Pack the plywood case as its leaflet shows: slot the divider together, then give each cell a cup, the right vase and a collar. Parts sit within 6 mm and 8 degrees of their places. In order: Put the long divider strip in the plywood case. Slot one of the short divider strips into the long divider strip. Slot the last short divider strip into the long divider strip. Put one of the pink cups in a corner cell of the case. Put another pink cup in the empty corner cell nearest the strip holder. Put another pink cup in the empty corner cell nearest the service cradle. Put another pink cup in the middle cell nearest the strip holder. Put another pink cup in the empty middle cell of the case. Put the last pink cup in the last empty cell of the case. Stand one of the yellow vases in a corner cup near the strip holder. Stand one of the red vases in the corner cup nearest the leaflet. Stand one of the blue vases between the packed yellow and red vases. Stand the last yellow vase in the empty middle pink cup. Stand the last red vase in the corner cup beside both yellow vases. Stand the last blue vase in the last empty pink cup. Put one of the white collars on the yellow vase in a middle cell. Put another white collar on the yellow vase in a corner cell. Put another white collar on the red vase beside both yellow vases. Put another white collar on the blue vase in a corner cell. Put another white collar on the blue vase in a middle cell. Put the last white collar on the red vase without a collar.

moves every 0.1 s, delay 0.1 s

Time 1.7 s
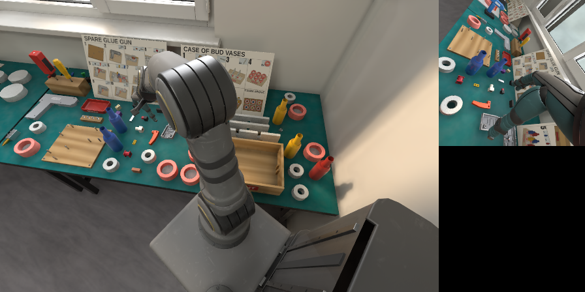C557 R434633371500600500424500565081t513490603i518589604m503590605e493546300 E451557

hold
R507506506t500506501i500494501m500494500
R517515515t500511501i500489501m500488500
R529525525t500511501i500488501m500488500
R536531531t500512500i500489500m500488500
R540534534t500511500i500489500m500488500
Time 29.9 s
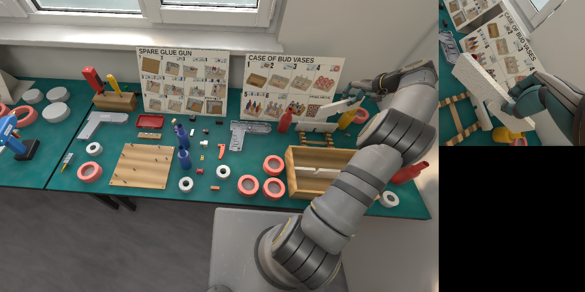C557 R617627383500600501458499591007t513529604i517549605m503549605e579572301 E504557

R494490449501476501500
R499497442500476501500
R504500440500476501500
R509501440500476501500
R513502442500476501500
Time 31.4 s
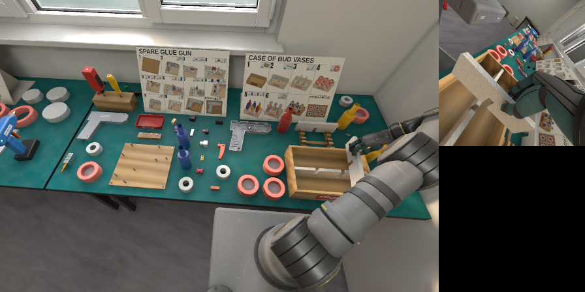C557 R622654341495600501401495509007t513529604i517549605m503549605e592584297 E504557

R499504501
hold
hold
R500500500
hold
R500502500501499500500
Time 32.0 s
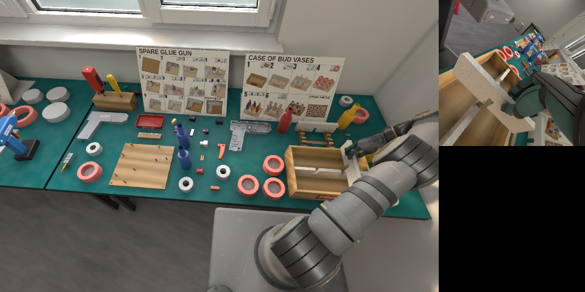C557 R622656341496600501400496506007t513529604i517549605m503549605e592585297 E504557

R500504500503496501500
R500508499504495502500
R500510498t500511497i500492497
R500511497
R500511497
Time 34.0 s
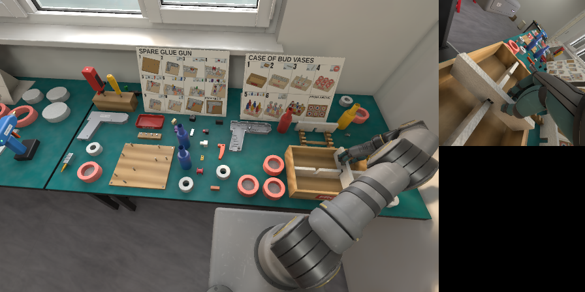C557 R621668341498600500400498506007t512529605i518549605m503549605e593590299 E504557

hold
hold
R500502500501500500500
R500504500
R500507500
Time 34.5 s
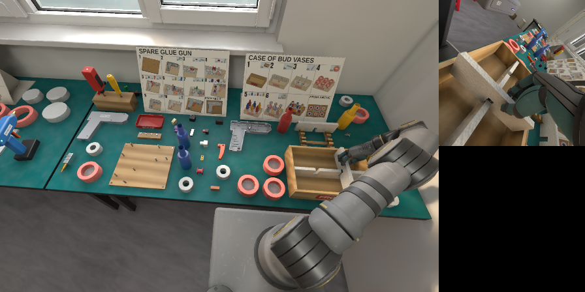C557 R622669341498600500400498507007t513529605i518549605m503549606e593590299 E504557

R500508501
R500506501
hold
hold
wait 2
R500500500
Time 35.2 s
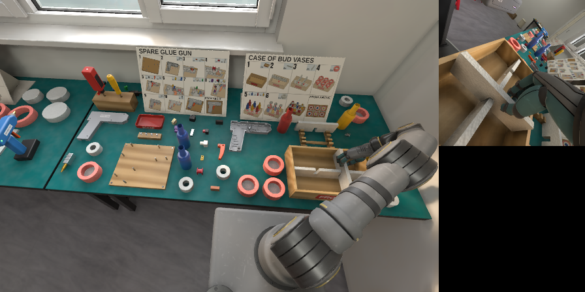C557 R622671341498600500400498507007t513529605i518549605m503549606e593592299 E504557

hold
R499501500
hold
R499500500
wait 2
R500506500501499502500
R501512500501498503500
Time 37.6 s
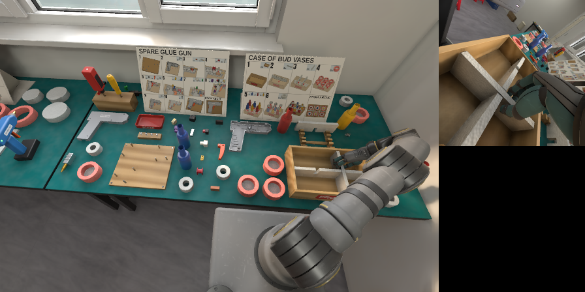C557 R622677341495600502400495505017t513524605i518554605m503554606e595597299 E504557

hold
hold
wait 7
R499490500
R499480500500501500500t500498500i499502500m500501499
R500464500500505500500
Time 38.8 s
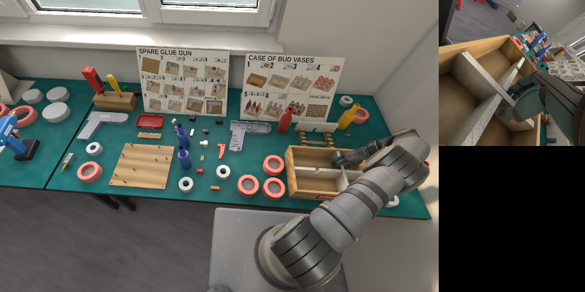C557 R622675341495600502400495505023t513522605i518557605m503558606e594595299 E504557

R500452500499510500500
R500443500499516500500
R499439500499520500500e486454485
R499438500500523500500e483454485
R499439502500523500500
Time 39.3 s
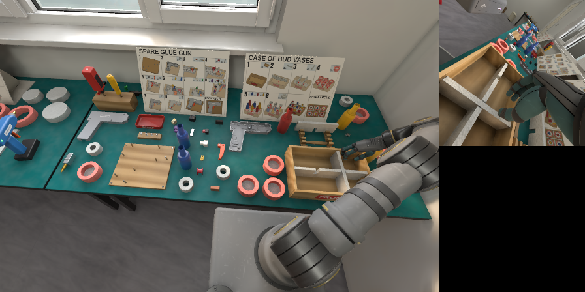C557 R622654341496600502403496524026t513520605i517559605m503558605e590577294 E504557

R497447509500523500500
R495458519499523500500
R491473535499523500500
R488486548499523500500
R488495557500523500500
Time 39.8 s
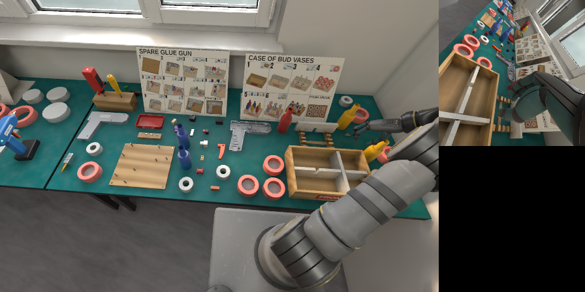C557 R620635349498600502417497556026t513520605i517559605m503558605e583568292 E504557

R490499561500523499500
R493500563500523499500
R495501563500523499500
R499500563500523499500
R503501562500524499500
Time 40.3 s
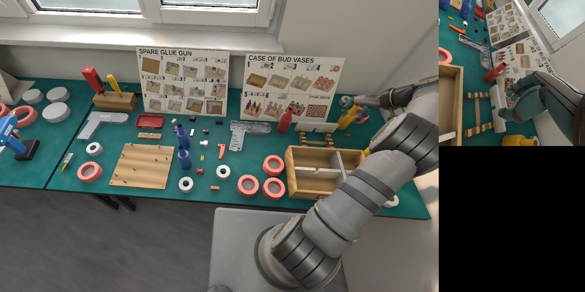C557 R616634375499600501441498581026t513520605i517559605m503558605e581574301 E504557

R507506558500524500500
R508513550500523500500
R507530533501523499500
R504546517500523499500
R502558505500523499500
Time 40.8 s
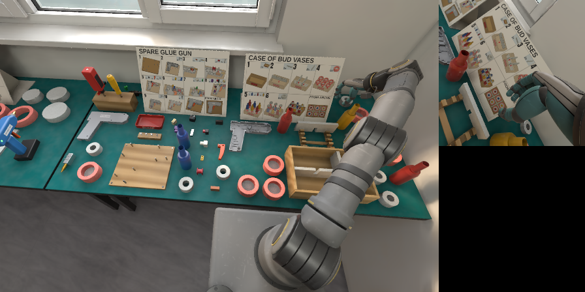C557 R618640396499600501472499596026t513520605i517559605m503558605e579586310 E504557

R500562501500523499500
R500559499500522499500
R500552499499519499500
R501535499499512499500
hold
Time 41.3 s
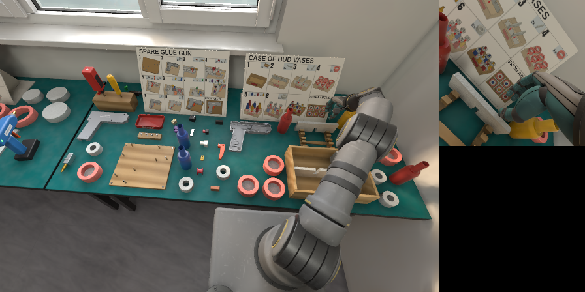C557 R618664396500600500504500600026t513520605i517559605m503558605e577587313 E504557

hold
hold
hold
R499510500
R499519501500501500500
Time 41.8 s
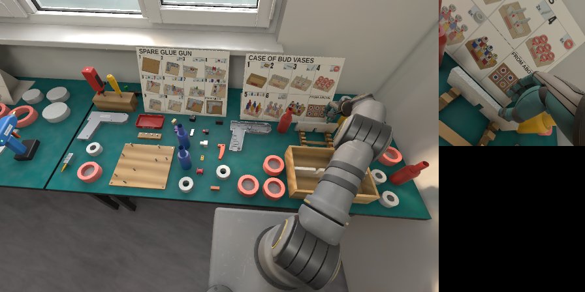C557 R618667396500600500506500600026t513520605i517559605m503558605e577588313 E504557

R499524501
R500521501
R500519500
R501516499
R500511499
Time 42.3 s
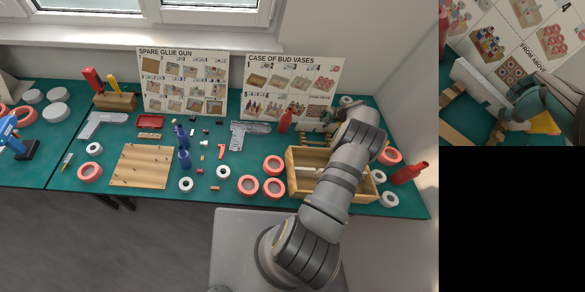C557 R618677396500600500507500600026t513520605i517559605m503558605e578594314 E504557

hold
hold
Rt500504500i500497500m500498500
Rt500506500i500495500m500496500
Rt500506500i500495500
Rt500505500i500494500m500496500
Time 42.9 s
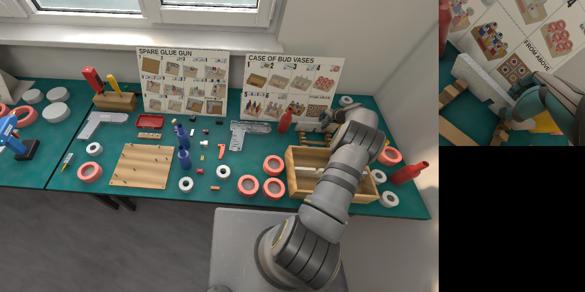C557 R618678396500600500507500600019t513524605i517555605m503556605e579594314 E504557

Rt500505500i500494500m500496500
Rt500505500i500494500m500496500
Rt500505500i500494500m500495500
Rt500500499i500499499m500495500
Rt500500499m500495500
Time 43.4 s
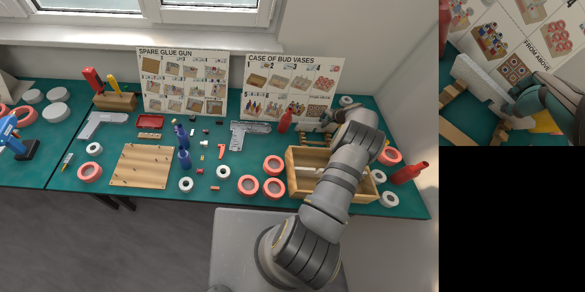C557 R618678396500600500507500600009t513528605i517549606m503550605e579594314 E504557

Rt500507498i500495498m501500499
Rt501512497i500492498m501500499
Rt501516496i500490498m501499499
Rt501514496m500497499
hold
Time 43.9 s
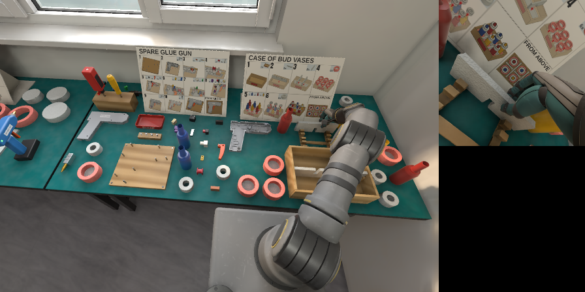C557 R618678396500600500507500600008t513529605i518549606m504550605e579594314 E504557

Rt501512496i499489496
hold
hold
R500487500
R500473500500499500500
R500455500500497500500e493476497
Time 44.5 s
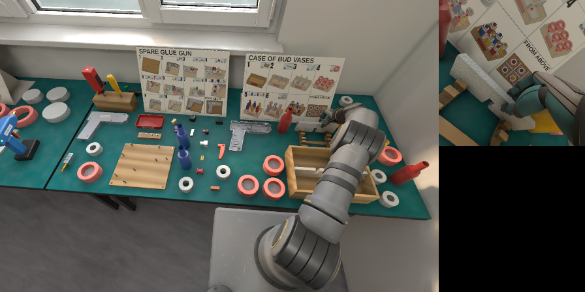C557 R618676396500600500507500600007t513529605i518548606m503550605e578592314 E504557

R500445500500495500500e491474495
R500437500500489500500e495477493
R500433500500483500500e501484492
R501431500500479500500e506494493
R500433499500477501500
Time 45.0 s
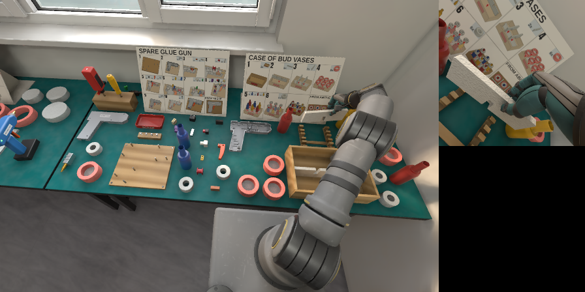C557 R618651396500600500493500600007t513529605i518548606m503550605e577583311 E504557

R498438493500476501500
R495445486500476501500
R491457475500476500500
R486469465500476500500
R481482453500476501500
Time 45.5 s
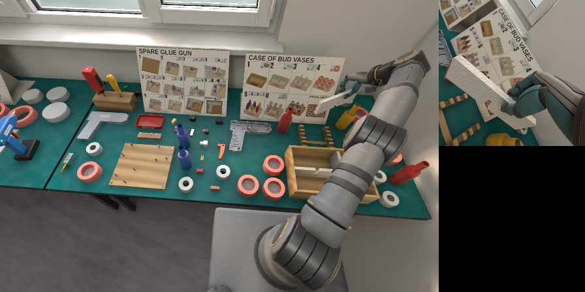C557 R616627391500600501459500591007t512529605i518548606m503550605e580580307 E504557

R477491444500476501500
R474497439500476501500t503513496
R473500437500476501500
R473501436500476501500
R474502437499476501500
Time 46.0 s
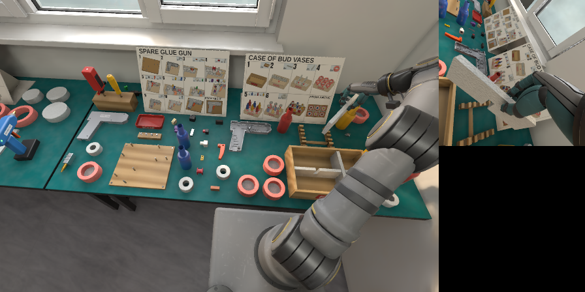C557 R607624367500600502430499571008t513529605i518548606m503550605e574561293 E504557

R476508443499475501500
R479516451499475501500
R484529463499475501500
R489540474499476501500
R494553485499476501500e514517517
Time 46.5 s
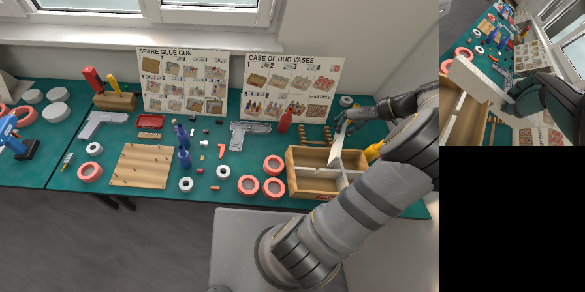C557 R598630346499600501409498542008t513529605i518548606m503550605e572556287 E504557

R497560493500477501500
R499561498500478500500
R499554500500481500500
R500535500500488500500
R500517500500494500500
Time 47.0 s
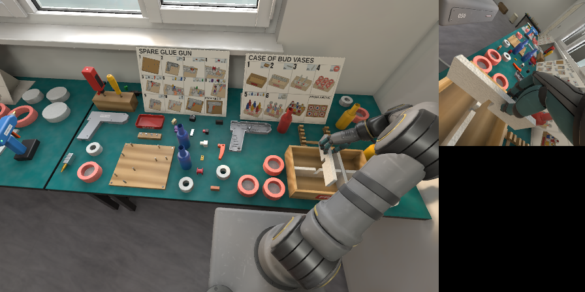C557 R597654343497600500401497511008t513529605i518548606m503550605e579567296 E504557

hold
hold
hold
R500503500502503500500t503512496i499489495
R501506500503505501500
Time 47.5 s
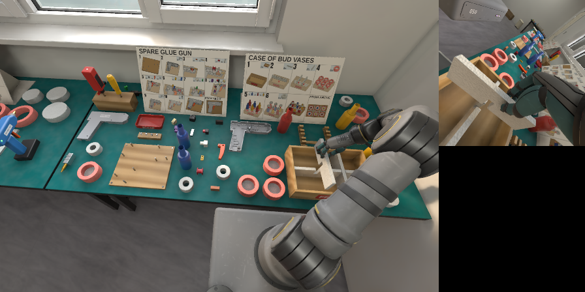C557 R597657343497600501400497509008t513529605i518548606m503550605e580568296 E504557

R501509499503505501500
R500511498
R500511497501501501500
R499512497
R500513499499500500500
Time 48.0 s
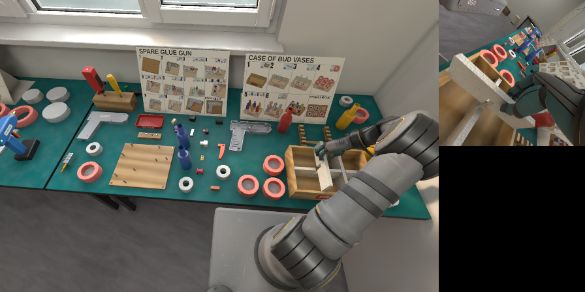C557 R597661342496600504401495513008t513528605i519547605m503549605e582569295 E504557

R500515502497500500500
R500516503495500500500
R500515503495500500500
R500511502
hold
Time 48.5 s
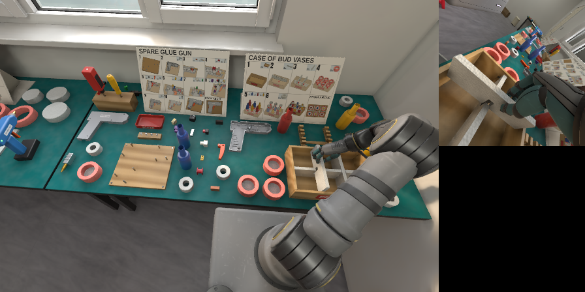C557 R597668343496600499401496513008t513528605i519547605m503549605e583574299 E504557

hold
hold
hold
R500501500500500498500
R499503500501500496500
R499505500
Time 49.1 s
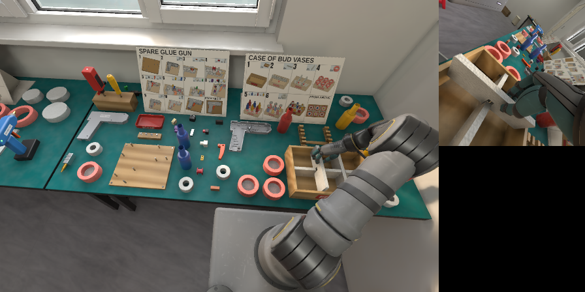C557 R597669343498600499401498513008t513528605i519547605m503549605e583573299 E504557

R499506500
R499507500
R500507500
R500505500
hold
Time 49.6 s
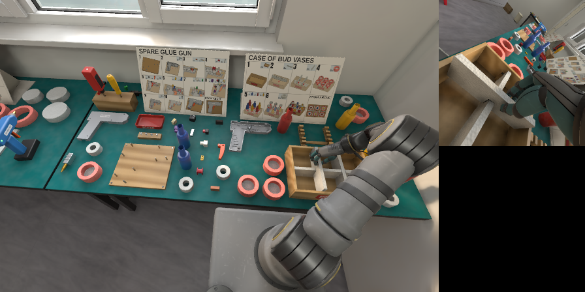C557 R597671343499600499401500513008t513528605i519547605m503549605e583574299 E504557

hold
R500500501
hold
R500501501
R500506501500499500500
R500512502500498500500
R500515502
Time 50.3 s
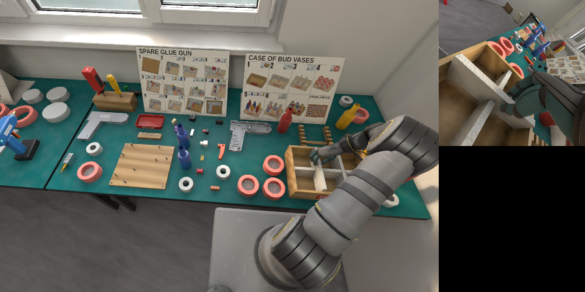C557 R597673343499600499401500512008t513528605i519547605m503549605e584576300 E504557

R500513501
R500508500
hold
hold
hold
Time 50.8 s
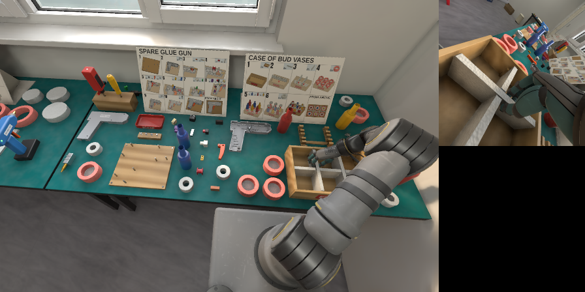C557 R597677343499600499401500511009t514527605i518548605m503550605e585578301 E504557

Rt502510497i499492497m500499499
Rt501503499i499497499m500499500
Rt500499500i500501500m500501500
Rt500499500i500501500m500501500
Rt500498500i500502500m500502500
Rt500498500i500502500m500503500
Rt500495500i500507500m500506500
Ri500507500
Rm500504500
Rt499499499i499503500
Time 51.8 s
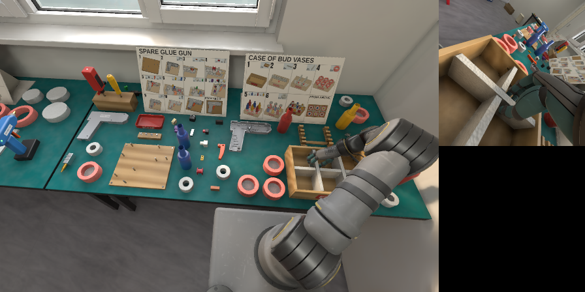C557 R597677343499600499401500511021t513522605i519555606m503556605e585578301 E504557

hold
hold
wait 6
R500492501
R500483501t500497500i500502500m500503500
R500469500t500492500i500508500m500509500
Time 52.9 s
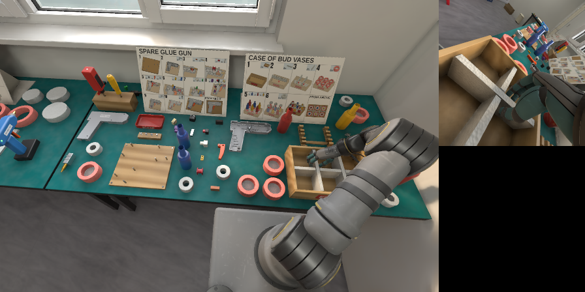C557 R597675343500600499401500511024t513521604i518558606m503557605e584577300 E504557

R500459500t500487500i500513500m500514500
R500455500t500483500i500517500m500517500
R500457500t500481500i500518500m500518500
R500471500t500481499i500515500m500518500
Rt500485499i500511499m500514500
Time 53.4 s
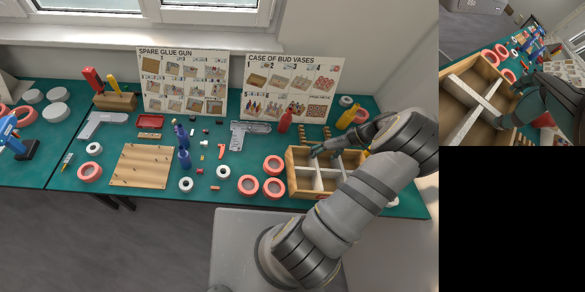C557 R597658343500600499401500511070t513498605i518581606m503581606e580568296 E504557

R500496500i500508498
hold
hold
hold
hold
B505494500
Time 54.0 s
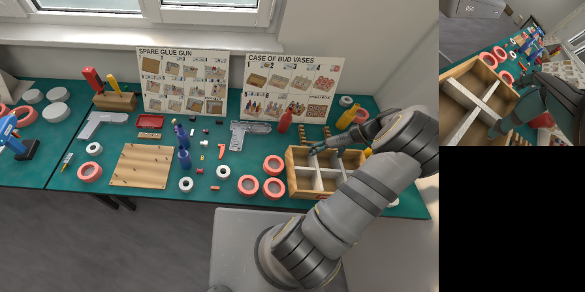C557 R597657343500600499401500511081t512489603i518589604m503589605e580567296 E504557

B512484500
B520473500
B527464501
B532457501
B536452501
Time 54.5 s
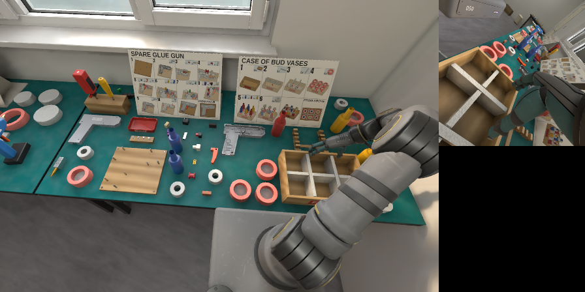C557 R597657343500600499401500511081t512489603i518589604m503589605e583567298 E504557

B538449501
B539448501
B537450501
B533455501
B528463501
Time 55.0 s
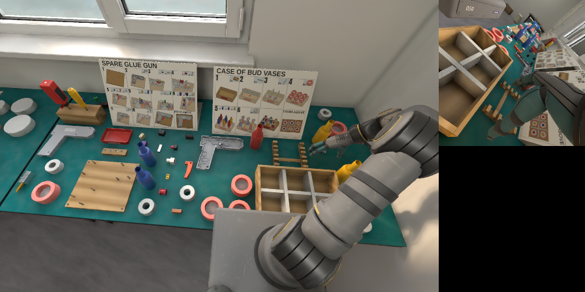C557 R597657343499600499401499511081t512489603i518589604m503589605e581567297 E504557

B522471501
B514481501
hold
R498499499500500500500
hold
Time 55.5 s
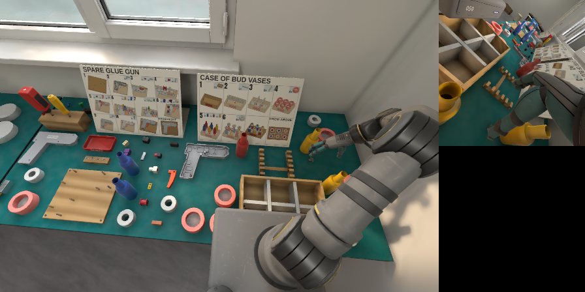C557 R597657343499600499401499511081t512489603i518589604m503589605e579567296 E504557

hold
hold
hold
hold
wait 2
R499483500500505500500
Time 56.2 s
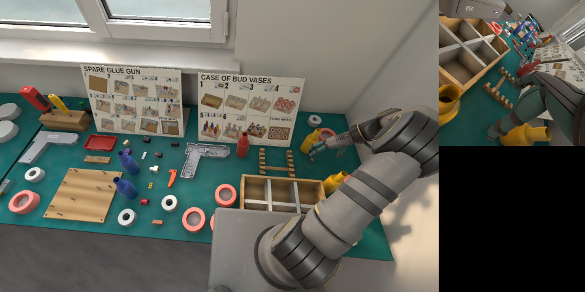C557 R597657343499600499401499511081t512489603i518589604m503589605e580568296 E504557

R497467499500511500500
R486460493500517500500
R474465488500520500500
R467478491500522500500
R469489500500522500500
